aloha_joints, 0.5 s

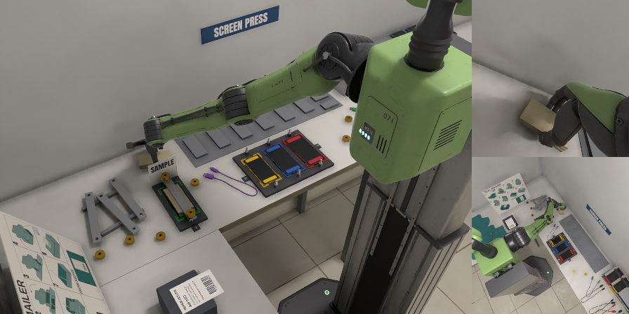R joints 22 41 31 -59 88, 369 -664 27, 0 0 -100, -28 -96 0, 46, tips 15 16 124, 24 77 125, 7 77 125, -10 40 61. Torso joints 839. Base. Camera 710 445 1128, -36 -61 -70, -86 52 -1
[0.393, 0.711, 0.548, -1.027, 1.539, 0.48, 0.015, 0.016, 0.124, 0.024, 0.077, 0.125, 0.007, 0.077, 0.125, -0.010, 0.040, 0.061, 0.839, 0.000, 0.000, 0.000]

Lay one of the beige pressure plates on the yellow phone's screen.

[0.396, 0.709, 0.539, -1.020, 1.538, 0.33, 0.015, 0.027, 0.123, 0.024, 0.071, 0.124, 0.007, 0.072, 0.124, -0.010, 0.041, 0.058, 0.882, 0.000, 0.000, 0.000]
